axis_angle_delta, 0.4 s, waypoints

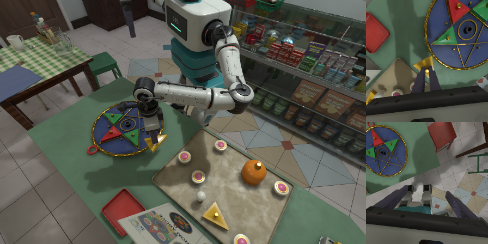R 332 -138 321, 0 0 -100, -17 -99 0, 128. L 457 386 106, 0 1 -100, -25 -97 -1, 12. Base. Camera 569 815 731, -32 -55 -77, -87 49 1

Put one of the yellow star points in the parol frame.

right position: 0.0 0.0 0.0
left position: -1.7 -15.4 -0.4; rotation: -0.02 0.00 -1.00 21.7; gripper: 0.0
base: 0.0 0.0 0.0
